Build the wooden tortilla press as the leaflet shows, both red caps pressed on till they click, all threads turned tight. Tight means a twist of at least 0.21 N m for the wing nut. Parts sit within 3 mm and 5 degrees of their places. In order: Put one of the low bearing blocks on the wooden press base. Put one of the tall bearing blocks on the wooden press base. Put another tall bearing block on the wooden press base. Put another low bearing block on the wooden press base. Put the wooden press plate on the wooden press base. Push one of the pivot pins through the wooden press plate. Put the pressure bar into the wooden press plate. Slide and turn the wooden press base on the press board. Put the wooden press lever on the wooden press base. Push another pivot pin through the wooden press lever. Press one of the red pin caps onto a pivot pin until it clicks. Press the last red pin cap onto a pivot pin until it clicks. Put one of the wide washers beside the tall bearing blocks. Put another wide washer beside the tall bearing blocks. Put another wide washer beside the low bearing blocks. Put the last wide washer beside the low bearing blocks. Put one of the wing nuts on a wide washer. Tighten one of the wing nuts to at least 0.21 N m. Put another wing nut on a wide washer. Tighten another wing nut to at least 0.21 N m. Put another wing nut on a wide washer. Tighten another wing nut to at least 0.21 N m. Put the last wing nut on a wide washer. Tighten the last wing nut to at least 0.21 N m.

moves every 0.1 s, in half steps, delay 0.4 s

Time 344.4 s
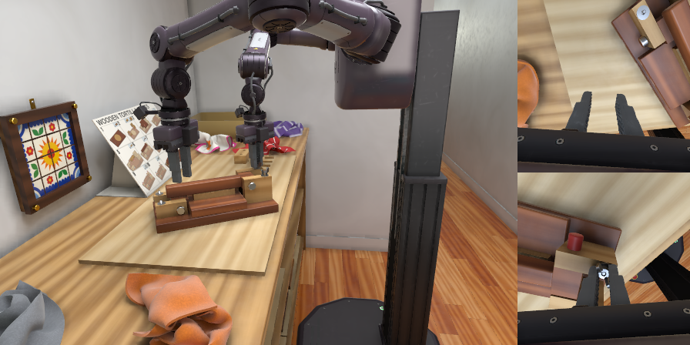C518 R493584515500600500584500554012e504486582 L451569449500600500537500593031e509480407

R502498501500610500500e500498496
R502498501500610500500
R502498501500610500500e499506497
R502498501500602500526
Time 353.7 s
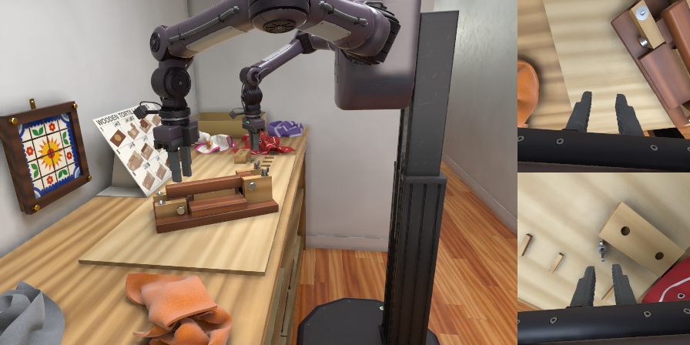C518 R489598613500600500449500586021e548493640 L451569449500600500537500593031e509480407

R504500498
hold
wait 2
R501520498
R501542498
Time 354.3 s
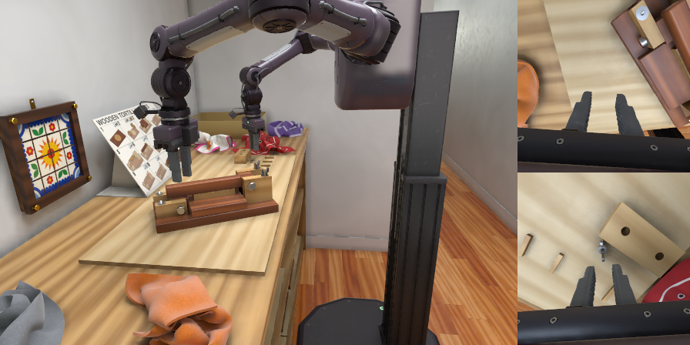C518 R489598613500600500449500586021e548493640 L451569449500600500537500593031e509480407

R500548500
R502540501
R503522499
hold
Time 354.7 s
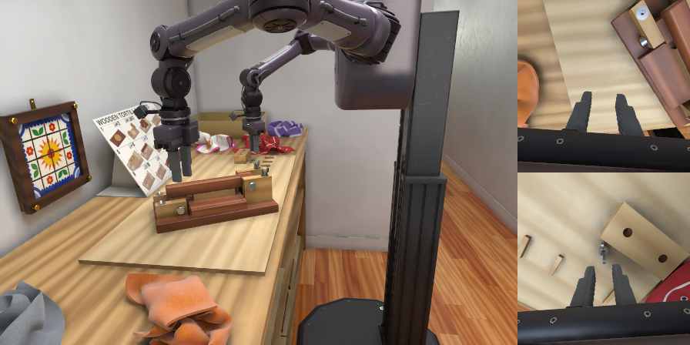C518 R489601612500600500449500586021e547493639 L451569449500600500537500593031e509480407

hold
R503498499500500500479
hold
hold
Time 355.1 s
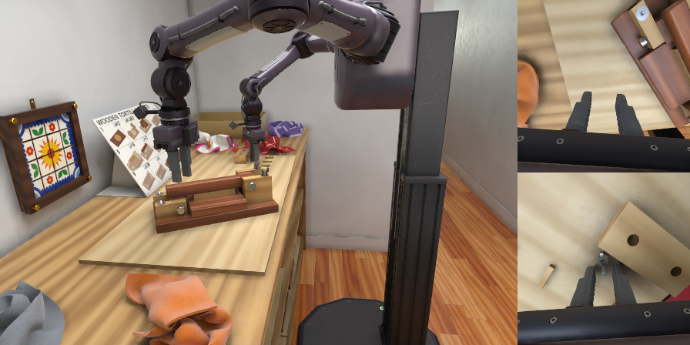C518 R488608612500600500449500586021e544497638 L451569449500600500537500593031e509480407

hold
hold
hold
hold
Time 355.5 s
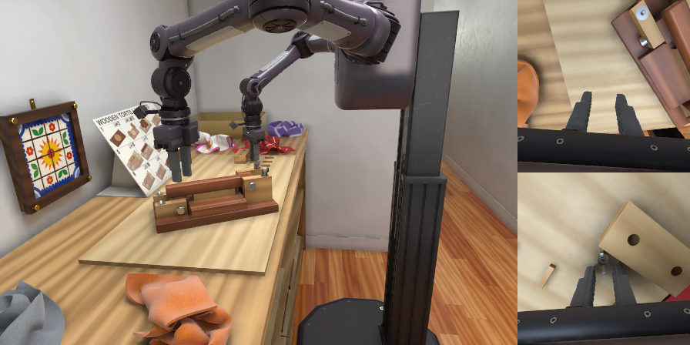C518 R488608612500600500449500586019e544497638 L451569449500600500537500593031e509480407

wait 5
R502480501
R503458499
R501434498
R501418498
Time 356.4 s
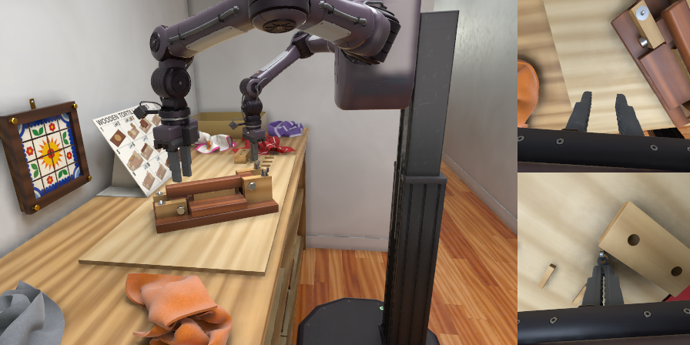C518 R488608612500600500449500586003e544497638 L451569449500600500537500593031e509480407

R502420501
R503434499e508474502
R503456499
R500472500
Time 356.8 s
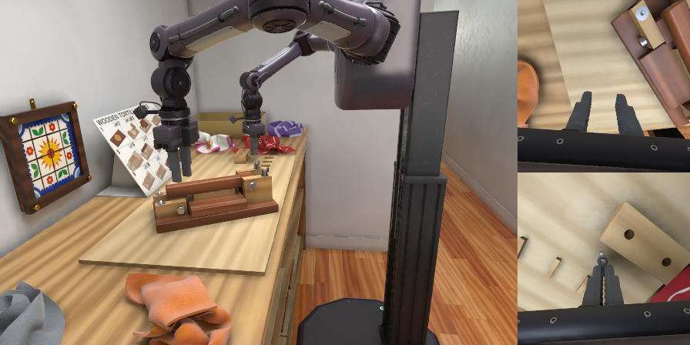C518 R488600612500600500449500586003e547494640 L451569449500600500537500593031e509480407

hold
R503496499
hold
hold
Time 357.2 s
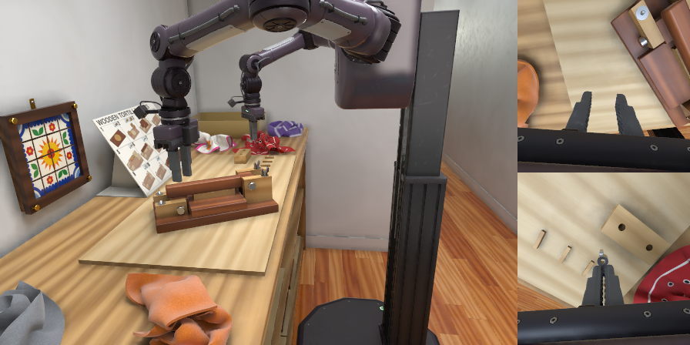C518 R489586612500600500449500586003e551489641 L451569449500600500537500593031e509479407

B500500501
B501504508
B503510520
L501502494500500500500 B505517535
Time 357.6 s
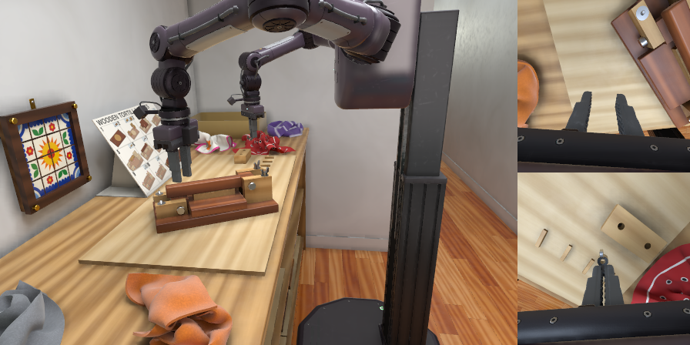C518 R488584612500600500449500586003e551488641 L451569449500600500537500593031e509479407

B506524548
B507529559
R501496494502500501500 B508533566
B508535571
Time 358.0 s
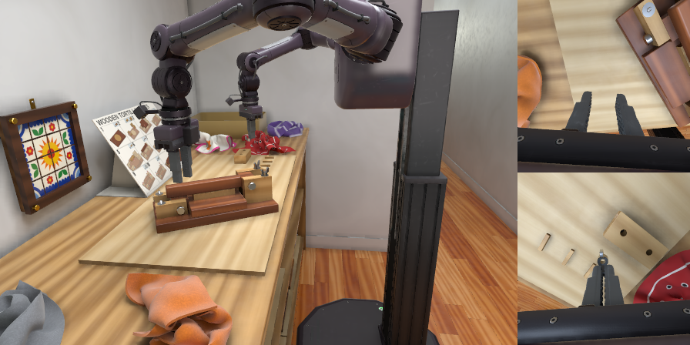C518 R487585610500600499448501585003e547488638 L452569447500600500536500593031e511479403

B508535572
B508534570
B507531564
R503498502 B506527556
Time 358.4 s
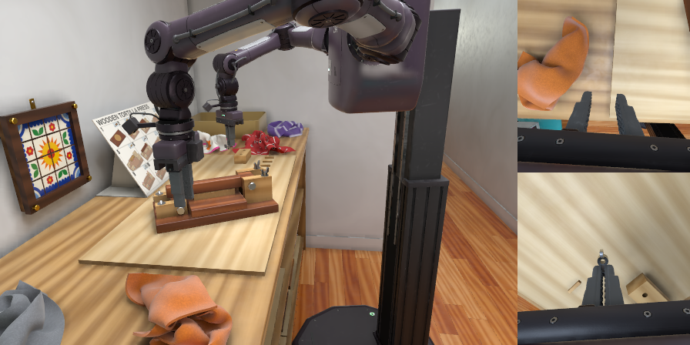C518 R468585582500600500435500576003e521488618 L459570415500600500521500598031e526480380

L501496505 B506522546
B504516533
B502509518
hold
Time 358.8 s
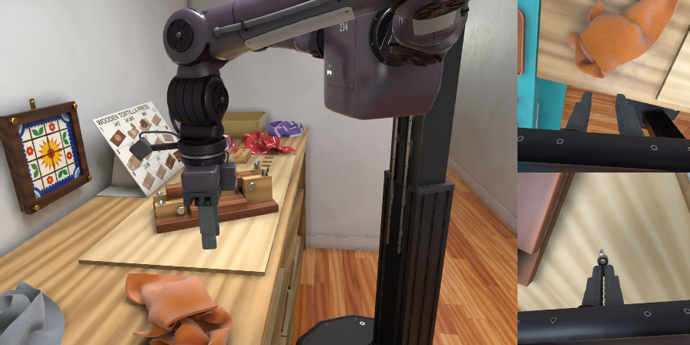C518 R449584536500600500419500559003e496488588 L481570372500600500497500600031e550480356

hold
hold
hold
hold
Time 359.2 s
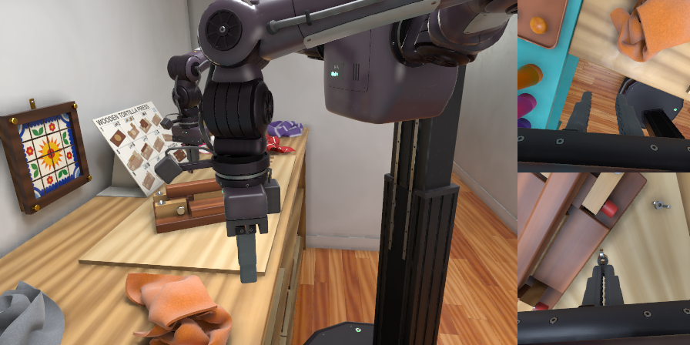C518 R445584514500600501413499550003e486488571 L493570354500600501487499599031e564479346

hold
hold
hold
hold
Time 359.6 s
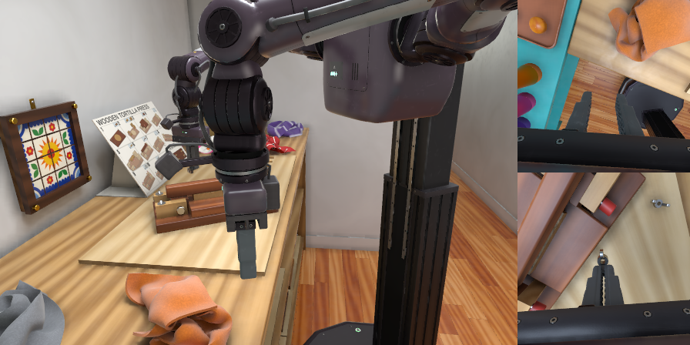C518 R445584516500600500413500550003e486488571 L493569356500600500487500599031e564479346

R486496485500492500500
R468494468500484500500
R448490447500476500500
R433488432500470500500
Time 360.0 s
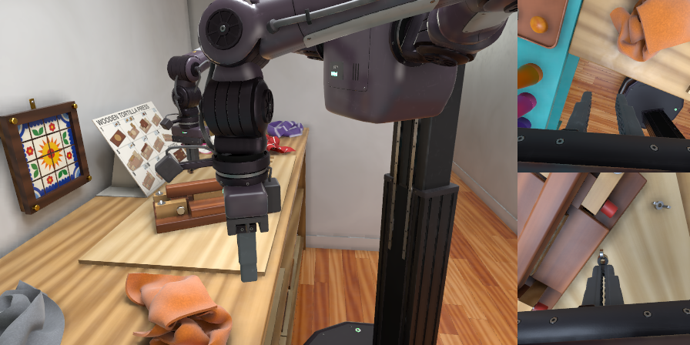C518 R445584515500600500413500550003e486488571 L493569355500600500487500599031e564479346

R433488432499470502500
R446490446499474502500
R463492465499482502500
R480494479499490502500
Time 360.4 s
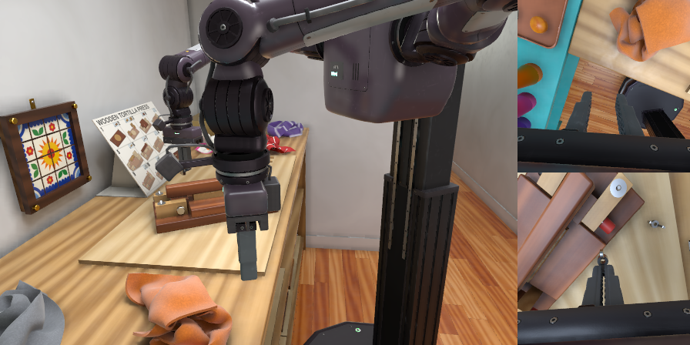C518 R438583508500600500408500540003e480487563 L493569355500600500487500599031e564479346

R492496493
R500498500500498500500
hold
hold
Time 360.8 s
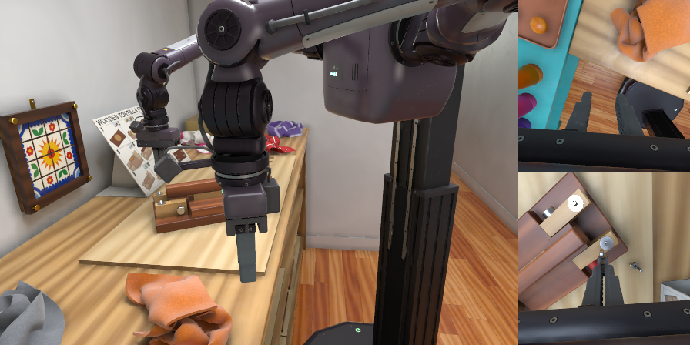C518 R425582496500600500402500522003e473486548 L493569355500600500487500599031e564479346

R501508503
R501516503
R502520501
R500520500
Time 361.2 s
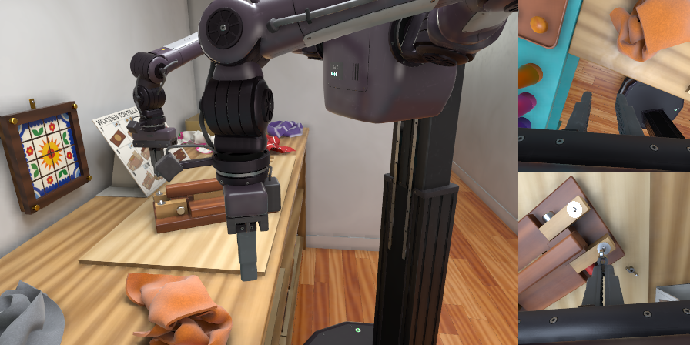C518 R424581495500600500402500519003e472486546 L493569355500600500487500599031e564479346

R500522500
R502524501
R503520502
R502512501
